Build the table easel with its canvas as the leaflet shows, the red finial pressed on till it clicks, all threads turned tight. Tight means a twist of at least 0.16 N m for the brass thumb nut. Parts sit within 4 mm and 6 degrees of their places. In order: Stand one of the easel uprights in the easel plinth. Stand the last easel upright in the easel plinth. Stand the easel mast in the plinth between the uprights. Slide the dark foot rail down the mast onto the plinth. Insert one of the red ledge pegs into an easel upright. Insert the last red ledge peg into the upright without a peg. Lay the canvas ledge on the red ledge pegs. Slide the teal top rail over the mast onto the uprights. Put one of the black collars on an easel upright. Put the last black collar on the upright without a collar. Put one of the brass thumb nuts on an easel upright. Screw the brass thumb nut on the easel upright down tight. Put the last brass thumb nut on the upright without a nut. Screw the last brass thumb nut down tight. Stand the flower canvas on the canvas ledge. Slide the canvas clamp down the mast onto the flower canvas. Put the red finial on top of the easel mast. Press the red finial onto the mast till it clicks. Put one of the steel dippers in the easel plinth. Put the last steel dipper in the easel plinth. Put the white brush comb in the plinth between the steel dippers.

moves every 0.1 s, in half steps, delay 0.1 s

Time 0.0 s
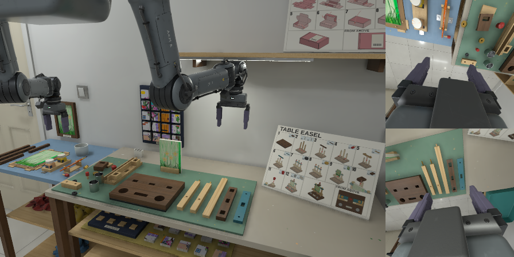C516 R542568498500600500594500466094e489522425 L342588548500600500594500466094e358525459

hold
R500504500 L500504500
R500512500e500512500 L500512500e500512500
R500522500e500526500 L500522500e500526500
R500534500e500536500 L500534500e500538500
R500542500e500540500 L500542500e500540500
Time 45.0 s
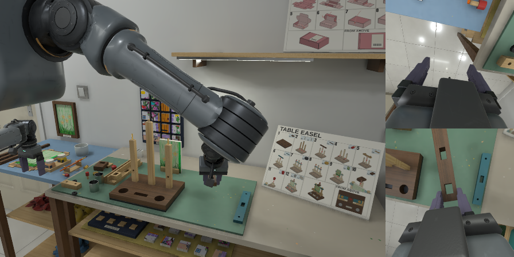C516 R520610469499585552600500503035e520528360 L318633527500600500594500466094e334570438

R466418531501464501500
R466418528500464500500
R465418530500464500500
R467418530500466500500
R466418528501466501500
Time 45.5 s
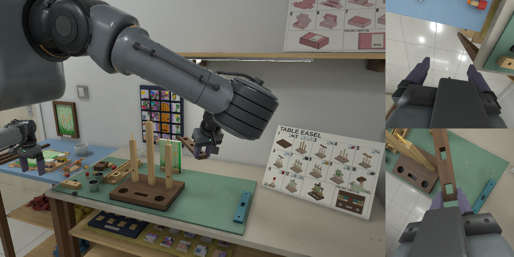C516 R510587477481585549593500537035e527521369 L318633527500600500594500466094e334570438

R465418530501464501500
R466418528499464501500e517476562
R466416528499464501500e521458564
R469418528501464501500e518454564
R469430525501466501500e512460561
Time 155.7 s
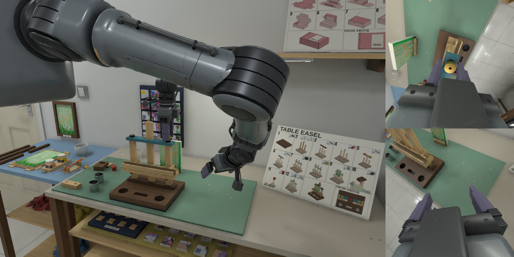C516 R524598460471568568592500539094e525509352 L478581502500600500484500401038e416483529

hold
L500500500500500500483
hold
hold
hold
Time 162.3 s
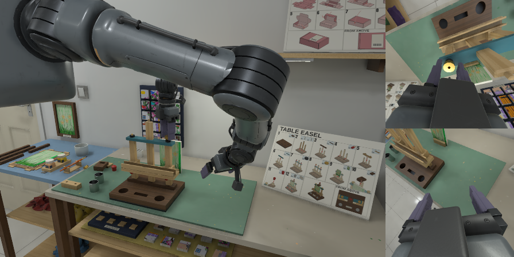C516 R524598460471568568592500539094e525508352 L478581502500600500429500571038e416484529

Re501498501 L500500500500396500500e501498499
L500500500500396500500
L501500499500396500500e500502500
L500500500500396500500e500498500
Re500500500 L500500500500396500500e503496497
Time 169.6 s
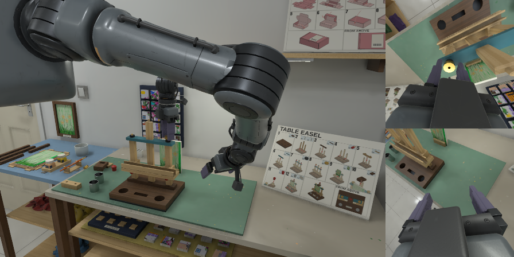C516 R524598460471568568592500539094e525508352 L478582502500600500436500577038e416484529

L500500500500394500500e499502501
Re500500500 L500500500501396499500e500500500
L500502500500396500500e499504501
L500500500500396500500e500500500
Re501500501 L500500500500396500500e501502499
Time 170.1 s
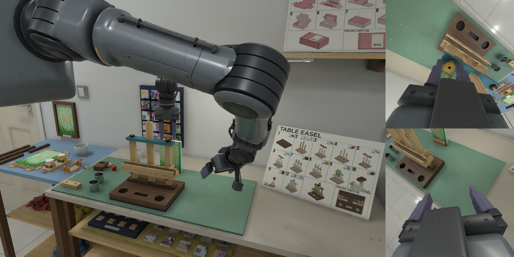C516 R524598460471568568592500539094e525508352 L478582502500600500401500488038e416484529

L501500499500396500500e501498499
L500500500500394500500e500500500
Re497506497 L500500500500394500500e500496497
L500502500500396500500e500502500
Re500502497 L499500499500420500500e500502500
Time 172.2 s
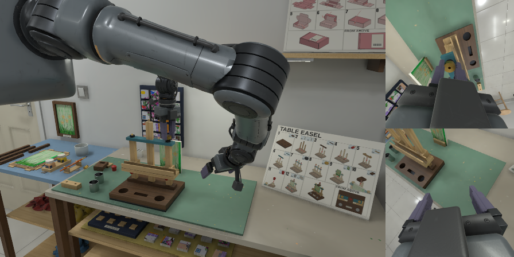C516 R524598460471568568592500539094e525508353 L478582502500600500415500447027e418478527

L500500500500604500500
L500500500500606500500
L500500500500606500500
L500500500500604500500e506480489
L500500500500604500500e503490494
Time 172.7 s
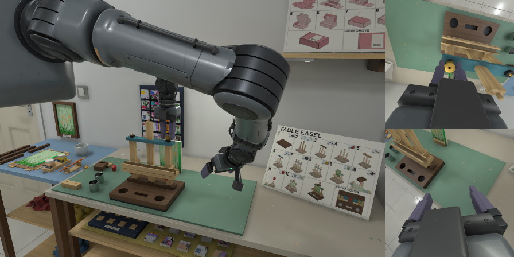C516 R524598460471568568592500539094e525508352 L478582502500600500410500544027e420469523

L500500500500604500500e501498499
L500500500500604500500e500500500
L500500500500604500500e500500500
L500500500500604500500e500498500
L500500500500604500500e499500501
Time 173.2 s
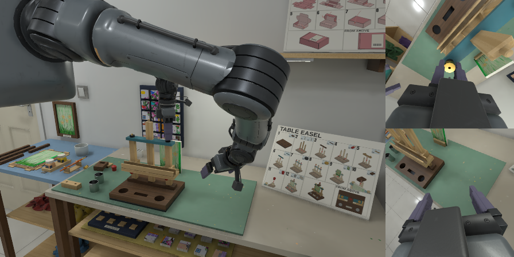C516 R524598460471568568592500539094e525508352 L478582502500600500488500599027e421468522

L500500500500606500500e499502501
L499500501500604500500e500500500
L499500501500604500500e499500501
L501500501500606500500e501498499
L500498500500606500500e501498499
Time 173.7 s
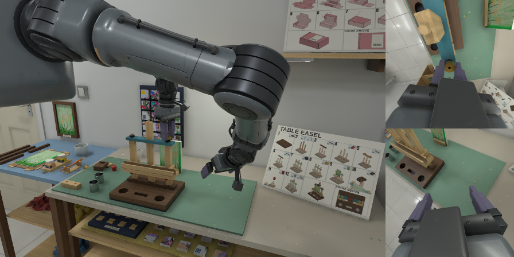C516 R524598460471568568592500539094e525508352 L478582502500600500578500563027e420468522

L500498500500604500500e499500501
L500498500500604500500
L501498501500606500500e506478486
L501498501500604500500
L500498500500580500500
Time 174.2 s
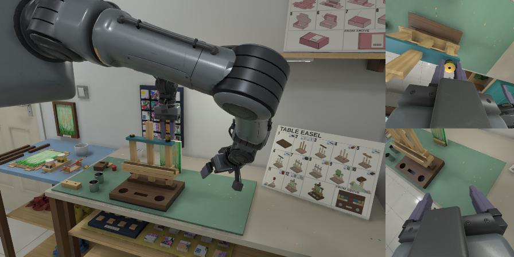C516 R524598460471568568592500539094e525508352 L478582502500600500595500468027e421466521

L500498500500538500500
hold
hold
L500498500500500500511
hold
hold
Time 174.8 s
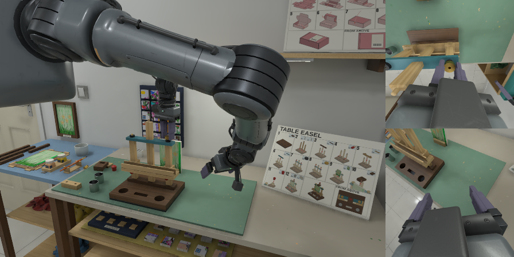C516 R524598460471568568592500539094e525508352 L478582502500600500583500444027e422463518

hold
L500500500500492500500
L500502500500456500500
L500502500500418500500
L499502499500402500500
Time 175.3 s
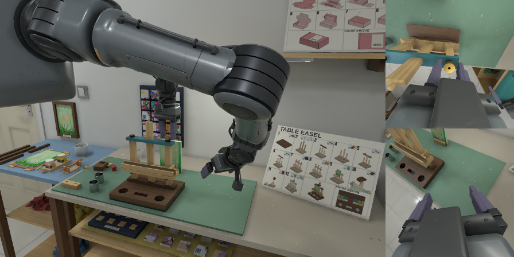C516 R524598460471568568592500539094e525508352 L478582502500600500594500465038e422464519

L500500500500400500500
L500500500500398500500
L499500501500398500500
L500502500500398500500
L500502500500398500500
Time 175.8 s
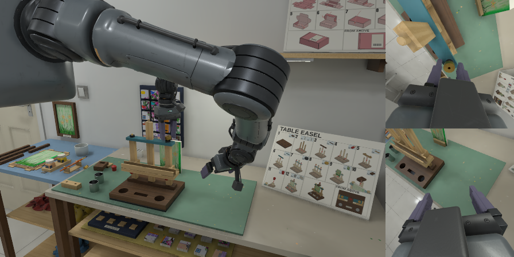C516 R524598460471568568592500539094e525508352 L478582502500600500582500558038e419473525

L500500500500398500500
L500500500500398500500
L500500500500398500500
L500500500500398500500
Re500498500 L500500500500398500500e497520503
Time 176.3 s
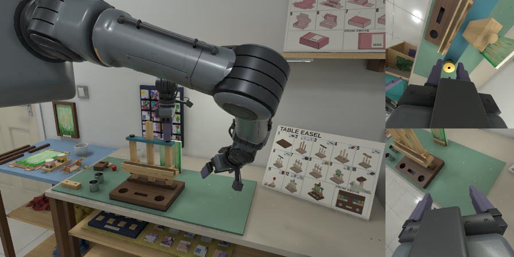C516 R524598460471568568592500539094e525508352 L478582502500600500497500600038e416482528

L499502499501400501500e503502500
Re500500500 L500500500500400500500e501502499
L500500500500398500500e500498500
L500500500500398500500
Re500502500 L501500499500398500500e501498499
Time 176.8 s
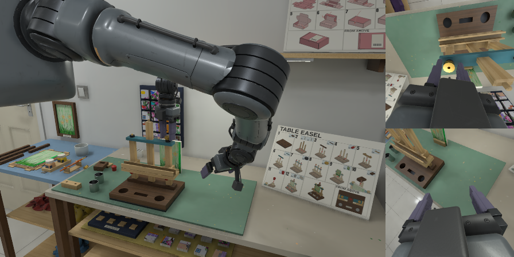C516 R524598460471568568592500539094e525508352 L478582502500600500415500553038e416484529

L500502500500398500500
Re500502500 L500500500500398500500e501496499
L499500501500398500500
Re500500500 L500500500500398500500e503496497
L500502500500398500500
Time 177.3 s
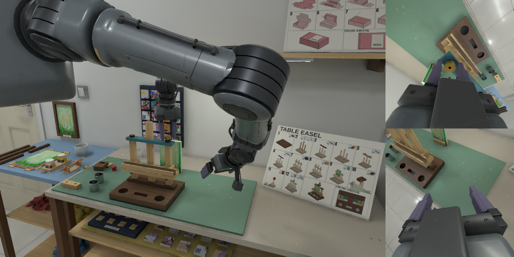C516 R524598460471568568592500539094e525508352 L478582502501600500409500459038e416485529

Re500500500 L500498500500406500500e503494497
L500500500500442500500
L500500500500480500500
hold
L500500500500500500483
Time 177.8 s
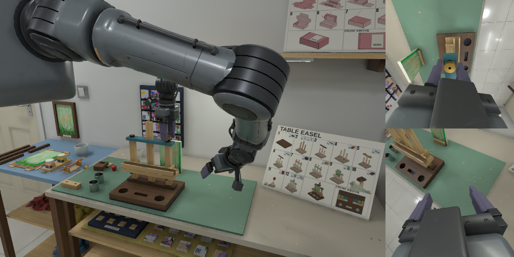C516 R524598460471568568592500539094e525508352 L478582502500600500444500417038e416484529

hold
hold
hold
hold
hold
L500500500500508500491
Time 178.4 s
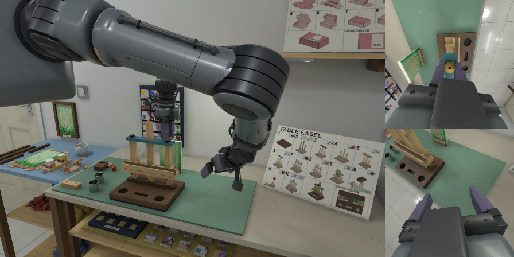C516 R524598460471568568592500539094e525508352 L478582502500600500444500417027e416484529

L500498500500544500500e504480496
L500498500500582500500
L500500500500598500500
L500500500500602500500
L500498500500602500500e509468489
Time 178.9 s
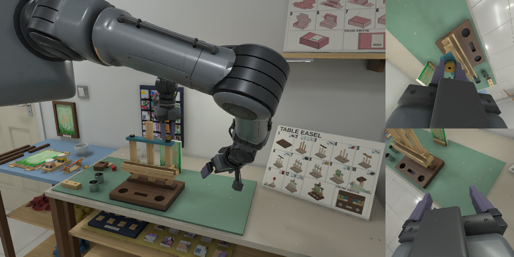C516 R524598460471568568592500539094e525508352 L478582502500600500406500465027e417480528

L500498500500602500500
L500498500500602500500
L500498500500602500500e510466482
L500498500500602500500
L500498500500602500500e507480487
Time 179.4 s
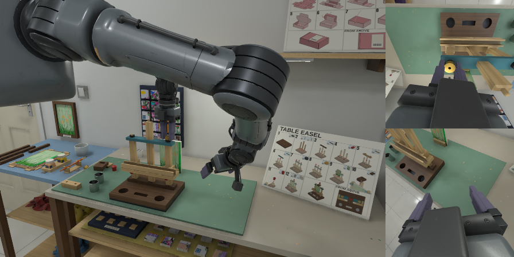C516 R524599460471568568592500539094e525508352 L478582502500600500419500559027e420471524

L501498501500602500500e503490494
L500498503500602500500e500500500
L500498500500602500500e499500501
L500498500500602500500e501498499
L501498501500602500500e500500500
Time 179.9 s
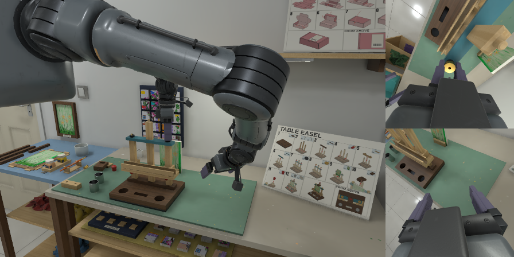C516 R524598460471568568592500539094e525508352 L478582502500600500504500600026e420469522

L501498501500602500500e500494497
L500498500500602500500e500498500
L500498500500602500500e499506504
L500498500500602500500
L500500500500602500500e500494497
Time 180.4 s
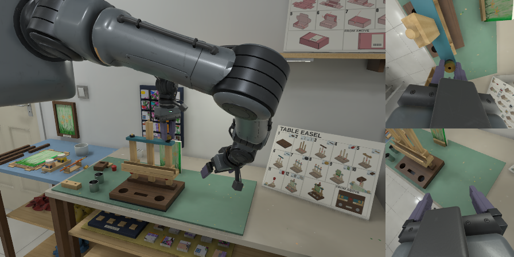C516 R524598460471568568592500539094e525508352 L478582502500600500585500552026e421469522

L500500500500602500500
L500498500500602500500
L501498501500602500500
L501498501500594500500
L500498500500558500500
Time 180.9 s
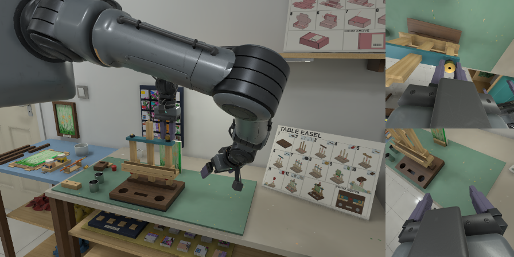C516 R524598460471568568592500539094e525508352 L478582502500600500591500459026e422464519

L500498500500520500500
L500498500
hold
L500498500500500500512
hold
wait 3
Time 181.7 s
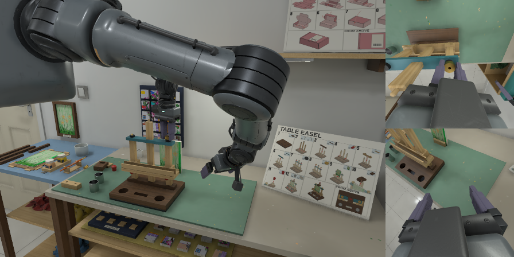C516 R524598460471568568592500539094e525508352 L478582502500600500583500444029e423462517

hold
L500500500500492500500
L500500500500456500500
L500502500500418500500
L499502501500402500500
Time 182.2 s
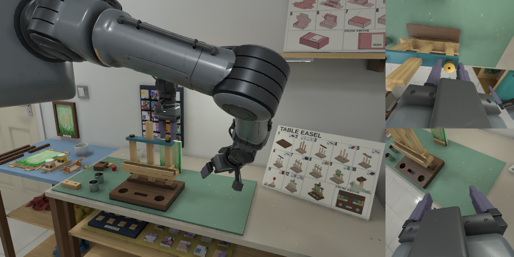C516 R524598460471568568592500539094e525508352 L478582502500600500594500465038e423463518

L500500500500398500500
L500500500500398500500
L500500500500400500500
L500500500500398500500
L500500500500398500500
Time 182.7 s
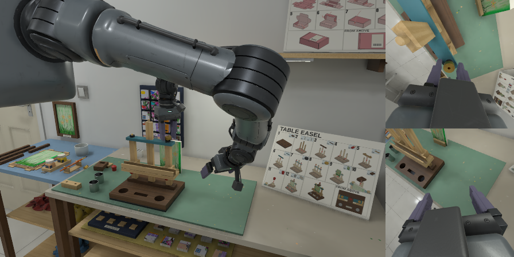C516 R524598460471568568592500539094e525508352 L478582502500600500582500558038e420471524

L499502499500398500500
L500502500500398500500
L500500500500398500500
L500500500500398500500
L500500500500398500500e494522506
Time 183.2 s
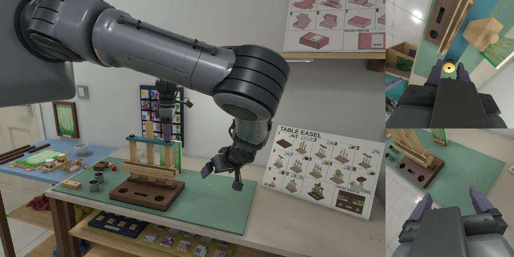C516 R524598460471568568592500539094e525508352 L478582502500600500497500600038e417480528

L500500500501398501500
L500500500501400501500e501508501
L500502500500400500500e499504501
L500500500500398500500e500498500
Re500496500 L500500500500398500500e500500500
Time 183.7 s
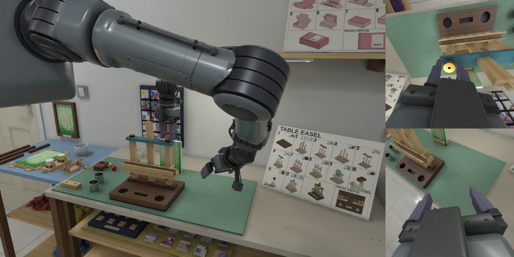C516 R524598460471568568592500539094e525508352 L478582502500600500416500553038e416485529

Re500498500 L500500500501398499500e501496499
L500502500500398500500
L500500500500398500500e501498501
L500500500500398500500
L501500499500398500500e503496500
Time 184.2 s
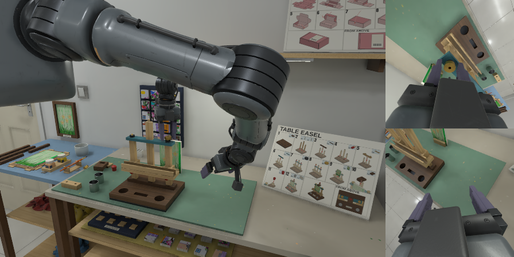C516 R524598460471568568592500539094e525508352 L478582502500600500409500459038e416485529

L497502500500404500500
L500498500500442500500
Le501498501
L500498500500498500500
L500498500500500500482
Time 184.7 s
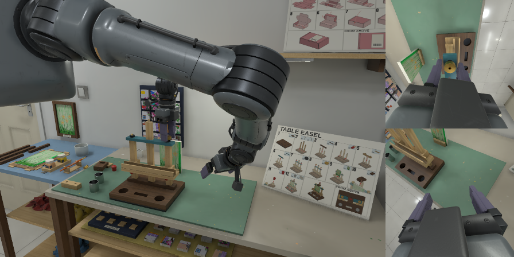C516 R524598460471568568592500539094e525508352 L478582502500600500444500417038e416485529

hold
hold
hold
hold
hold
hold
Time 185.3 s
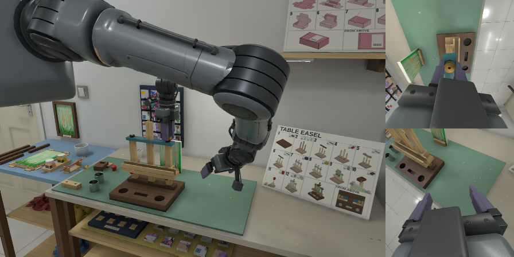C516 R524598460471568568592500539094e525508352 L478582502500600500444500417027e416485529

hold
L500500500500506500492
L500500500500542500500
L500500500500582500500
L500500500500598500500
L500500500500600500500e509468489
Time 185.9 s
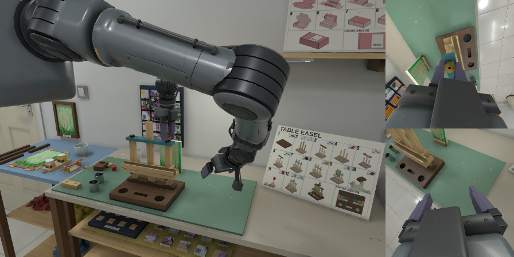C516 R524598460471568568592500539094e525508352 L478582502500600500420500439026e416483529

L500500500500600500500
L500500500500600500500
L500500500500600500500
L500500500500600500500e511470486
L500500500500600500500
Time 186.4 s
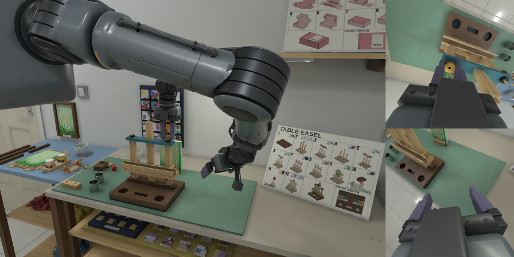C516 R524598460471568568592500539094e525509352 L478582502500600500405500531026e418475526

L500500500500602500500
L499500501500600500500
L500500500500600500500e503484492
L500500500500600500500e499502501
L500500500500600500500e499500501
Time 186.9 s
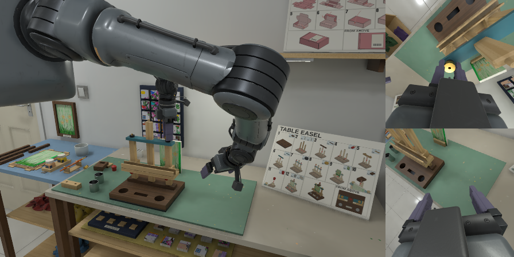C516 R524598460471568568592500539094e525508352 L478582502500600500471500596026e421468522

L500500500500602500500e500498500
L500500500500602500500e499500501
L500500500500600500500e499500501
L501500501500600500504e499500501
L501500501500600500500e499502501
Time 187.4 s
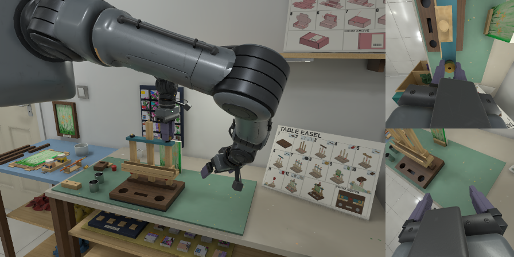C516 R524598460471568568592500539094e525508352 L478582502500600500563500578025e421469522

L500500500500600500500e499494499
L500500500500602500500e500498500
L500500500500596500500
L500500500500560500500
L500498500500522500490
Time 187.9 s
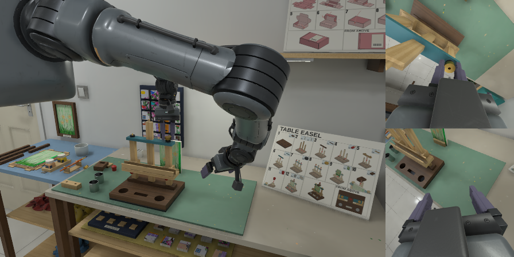C516 R524598460471568568592500539094e525508352 L478582502500600500600500495027e421468522

L500498500500504500490
L500498500500502500490
hold
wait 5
L500500500500526500500
L500498500500546500500
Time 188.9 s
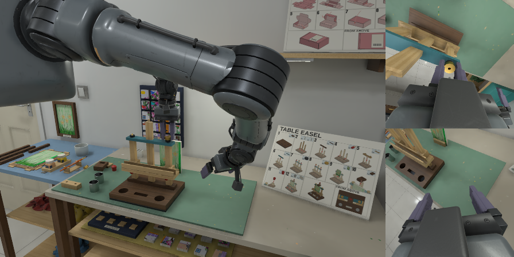C516 R524598460471568568592500539094e525508352 L478582502500600500599500486027e421467521

L500498500500534500500
hold
hold
L500500500500526500500
L500500500500548500500
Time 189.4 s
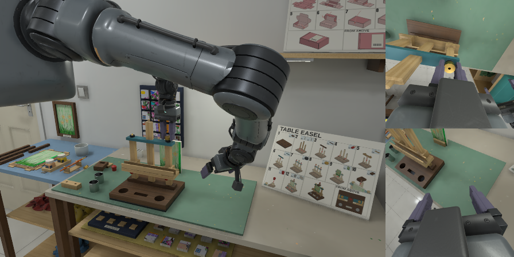C516 R524598460471568568592500539094e525508352 L478582502500600500594500465027e422465520

L500500500500534500500
hold
L500500500500502500504
hold
hold
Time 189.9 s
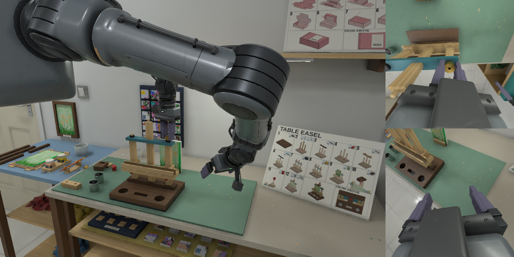C516 R524598460471568568592500539094e525508352 L478582502500600500583500444025e423463518

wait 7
L500500500500500500515
hold
hold
hold
hold
hold
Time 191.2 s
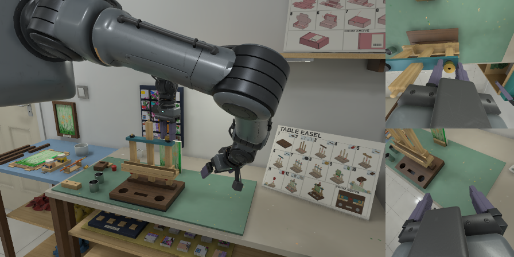C516 R524598460471568568592500539094e525508352 L478582502500600500583500444040e423463518

hold
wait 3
L497474500
L497446500500498500509
L496434504497496500500
L489432506494492500500
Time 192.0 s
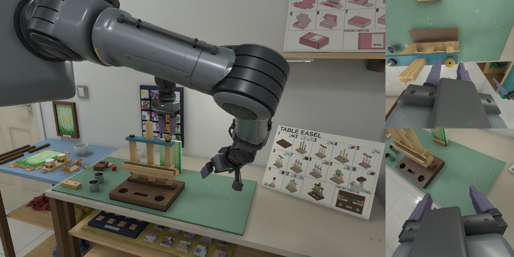C516 R524598460471568568592500539094e525508352 L478575502501600500583500445040e421459519

L479420510493484499500
L472408514490476496500
L466402517487472496500
L459408518486472497500
L446432525487474499500
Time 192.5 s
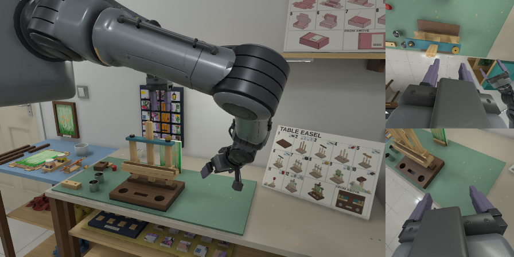C516 R524598460471568568592500539094e525508352 L471550506505600491592492462049e404446526

L438460531489474497500
L443488528489474497500
L453510524489474497500
L448536527487472496500
L436554532487470496500
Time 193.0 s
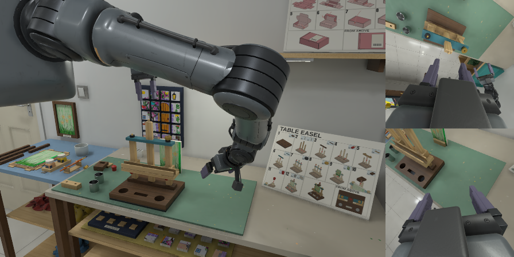C516 R524598460471568568592500539094e525508352 L456545513512598482598486488049e381445537

L429562536487472496500e408572543
L428564538487474496500e401588539
L428566538487474496500e399586526
L428568538489474497500e401580514
L426568539489472497500e402574501
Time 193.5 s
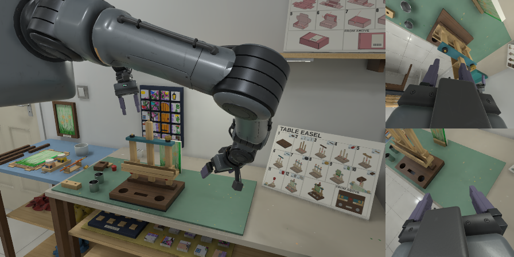C516 R524598460471568568592500539094e525508352 L436562524521594474597483517049e355464547

L426566539489472497500e407562491
L428566538487474496500e412560483
L428566538487474496500e418554477
L426566539490474496500
L428564541490474496500
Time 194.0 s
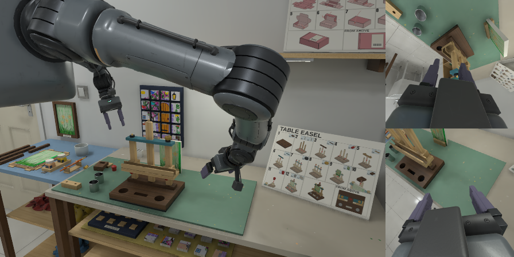C516 R524598460471568568592500539094e525508352 L416581535532590470588483543049e330483544

L429564539489472497500
L428566541489472497500
L426566539487474496500
L426566539489474494500
L428564541490472496500
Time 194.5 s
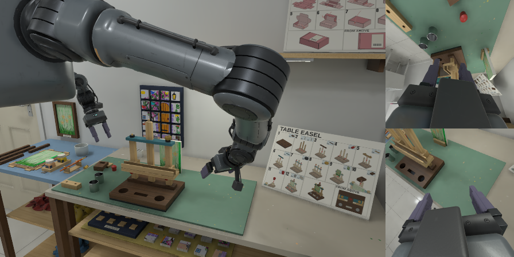C516 R524598460471568568592500539094e525508352 L395600546543585470574487566049e316490538

L428564541489472497500
L429564542489474497500
L429566542490474496500
L428566541490472496500
L428564541489472497500
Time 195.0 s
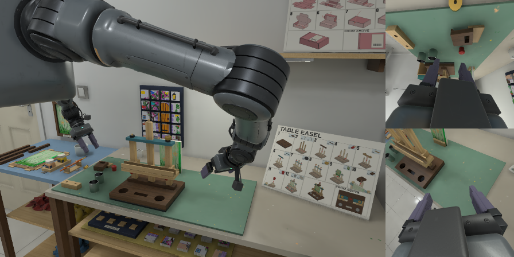C516 R524598460471568568592500539094e525508352 L375618558554580473553493584049e316496537

L433558538490476496500
L443552534493478496500
L459538524494484497500
L474524514496490499500
L487514510499494499500
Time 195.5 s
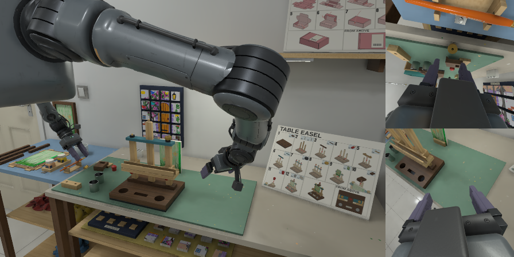C516 R524598460471568568592500539094e525508352 L360632567561576477536499593049e320509536

L493508507500496500500
hold
hold
L500500500
hold
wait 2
